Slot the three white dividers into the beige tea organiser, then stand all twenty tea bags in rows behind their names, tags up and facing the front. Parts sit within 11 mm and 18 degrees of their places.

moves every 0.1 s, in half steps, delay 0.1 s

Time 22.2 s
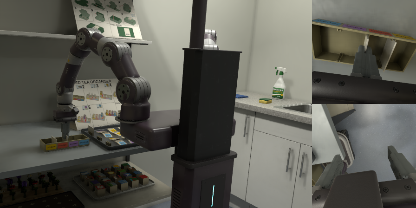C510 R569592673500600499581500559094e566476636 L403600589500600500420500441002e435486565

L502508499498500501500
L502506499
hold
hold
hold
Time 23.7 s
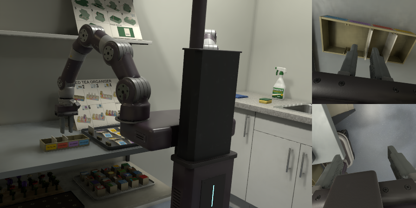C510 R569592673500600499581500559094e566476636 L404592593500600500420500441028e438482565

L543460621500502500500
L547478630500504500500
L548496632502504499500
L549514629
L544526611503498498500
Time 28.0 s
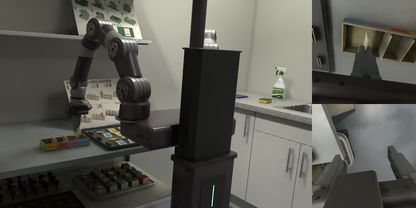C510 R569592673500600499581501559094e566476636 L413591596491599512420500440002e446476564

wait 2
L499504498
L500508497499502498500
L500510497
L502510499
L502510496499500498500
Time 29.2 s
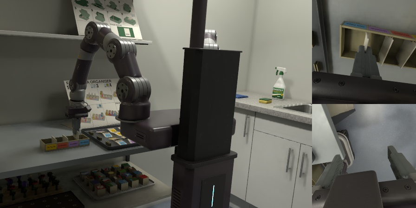C510 R569592673500600499581501559094e566476636 L413596596496600506419500441002e443480567

L499510498
L499510498499500498500
L499512498496500498500
L500510500496500498500
L498510501
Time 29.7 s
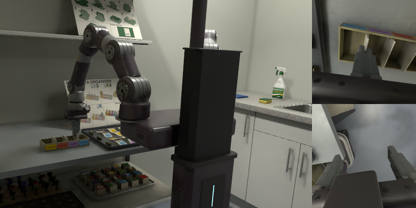C510 R569592673500600499581501559094e566476636 L413598596499600502419500441002e441483569

L500510500
L499510498500500500500
L499510498499500498500
L499508498
hold
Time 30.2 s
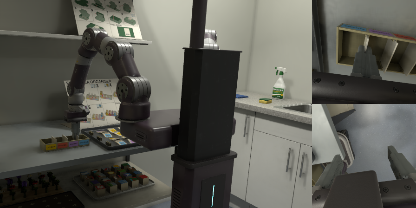C510 R569592673500600499581501559094e566476636 L413601597500600500419500441002e440486571

hold
hold
L502500499500500500514
hold
hold
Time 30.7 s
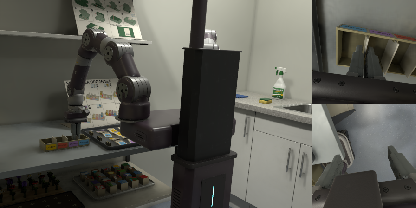C510 R569592673500600499581501559094e566476636 L413602597500600500419500441016e440486571

L500498497
R490494492 L500490497
R471484483500502500500 L499478498
R442476470498504501500 L499462498
R409472454496504501500 L500448497
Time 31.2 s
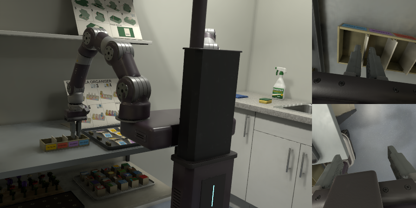C510 R565590671500600499581500558094e564475634 L413599597500600500419500441016e440485570

R384476442494502502460 L499442498500500500512
R372484436494496502460 L500450497
R370492432496490501464 L500464497
R370494432496484501500 L500480500
R371496434494482502500 L500492500
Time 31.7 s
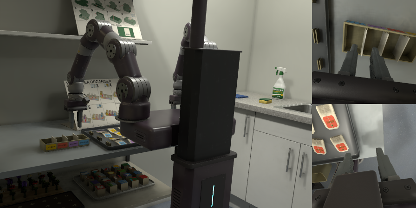C510 R535586657502600496580501561050e548470626 L413588597500600500419500441028e445477566

R369500435494482502500
R370502432496482501500
R370504432496484501500
R370506432496488501500
R371508434496492501500
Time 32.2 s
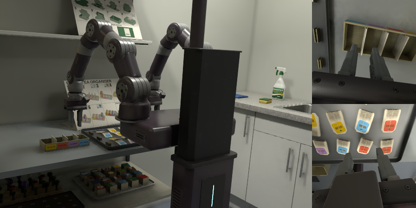C510 R501587641505600493570502572050e529472618 L413587597500600500419500441028e445477566

R373512433496496501500
R373516433496502498500
R378522434496510498500
R388532437498516497500
R411534450499516498500
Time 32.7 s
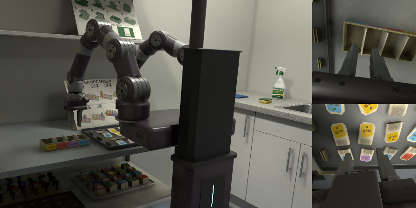C510 R468591625509599491571500570050e508482611 L413587597500600500419500441028e445477566

R445528467498510501500
R474518484498504501500
L504496499
R499500498
hold
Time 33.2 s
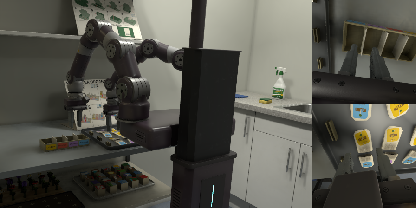C510 R457597620510599490575499566050e499492608 L413587597500600500419500441028e445477566

hold
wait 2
R504498499 L506498501
hold
hold
R503498500
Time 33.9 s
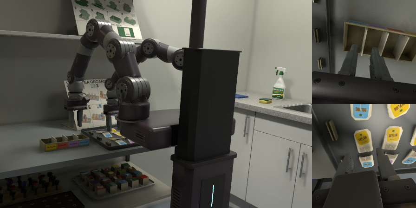C510 R457597619510599490575500566050e499492608 L413587597500600500419500441028e445477566

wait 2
R506508498
R509522496
R511540492
R511550492500502503500
R510544493
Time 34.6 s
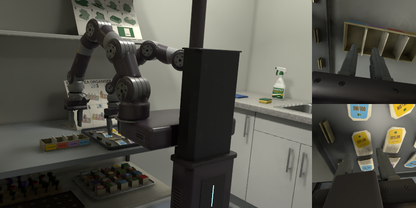C510 R459603618510599489575500566050e498494608 L413587597500600500419500441028e445477566

R508532497500500500478
R503516498
R503504498
hold
R502496499 L503496500500496500500
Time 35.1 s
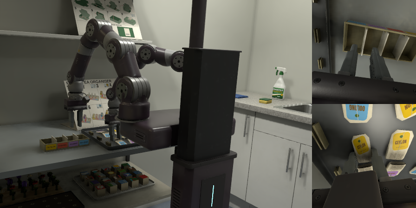C510 R460609618509599489576500565031e496498608 L413587597500600500419500441028e445477566

R500482500500498503500 L503494500502482496500
R497464500498494504500 L503490500504464495500
R489448498490480510500 L503486498505438489500
R479442495482466520500 L503482498507420485500
R468442496479452529500 L502478499509410481500
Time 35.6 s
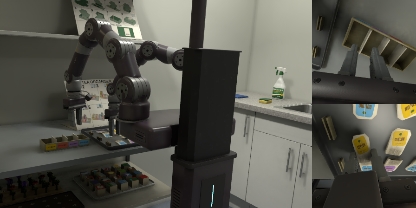C510 R457601617505599485569507572030e498494608 L413585597506600504444506418028e445476565

R459448494478444535500 L500474500508410480500
R452452494481442540500 L499470498507410478500
R447452493486444546500 L499468498506410477500
R443452496491446550500 L499468498504410475500
R441454495497446551500 L497466500506412474500
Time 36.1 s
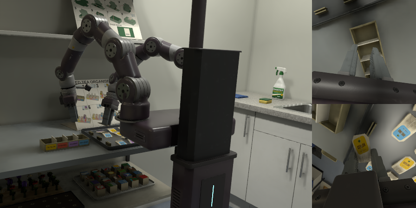C510 R445588616483593468519535592030e503490612 L412578596516597519524515404028e443473558

R441458495502448552500 L496464501506412474500
R441460495506450554500 L496464501507412471500
R441462495510452556500 L497464502507414468500
R441466495514454558500 L495464503508414465500
R442470494519458558500 L495466503506416464500
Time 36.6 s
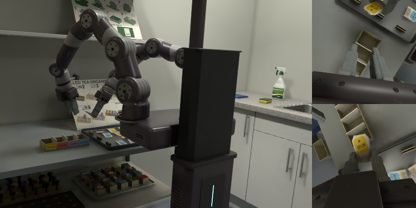C510 R429579615458581459460525588030e504491614 L411570597519590539588502452028e443469551

R447474493521460558500 L495468503508416463500
R450476491527462559500 L495470506511418460500
R454480493530464560500 L494474509512420458500
R457488491529470553500 L496480512512424455500
R461496490525476543500e489526498 L497486517512430455500e498502494
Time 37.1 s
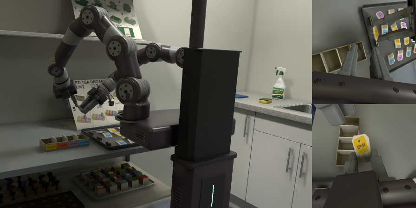C510 R415573614436564456430477568030e503496614 L408562598514580558592467523028e445467546

R471500491517486527500 L499498523510450466500e494510502
R484502494508494514500 L501506526505474479500e490512510
L504506517503490490500e490510510
Le495504503
L504498499
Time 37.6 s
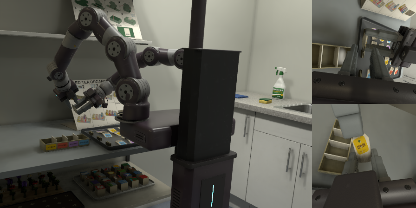C510 R409573612430557457430458558030e501501613 L408563603512574567570446547028e443468546

R503498498
hold
hold
L499502508501500502500
L497506517502500503500
L499510520
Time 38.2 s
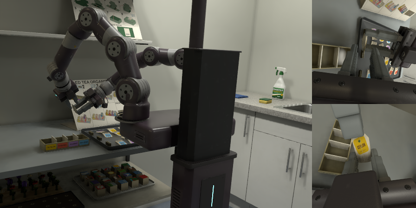C510 R409573612430557457430458558030e501501613 L408563604511573567571447546028e443468547

L501510519502500503472
L502506510
hold
hold
R503494498500500500519
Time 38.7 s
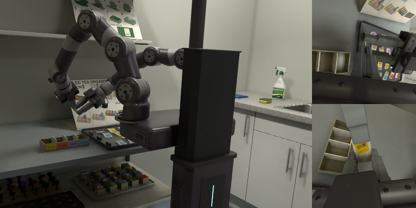C510 R409574612430557457430459558031e501501613 L407565607510572568572447546002e442470549

hold
hold
L503498500
R506496501 L502496499
R517490507499502498500 L499488488498502501500
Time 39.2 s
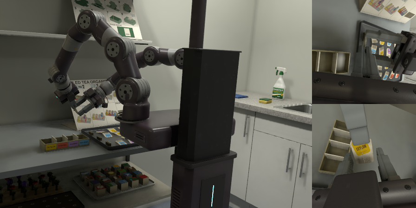C510 R409573612430557457430459558050e501500613 L407565608510572568572447546001e442470549

R533484516494506492500 L496478476496506505500
R550484523482520471500 L493480469491520516500
R562492525471534452500 L488486465485538528500
R570504524466544438500 L481496467481550533500
R575512523466550431500 L477504467480556534500
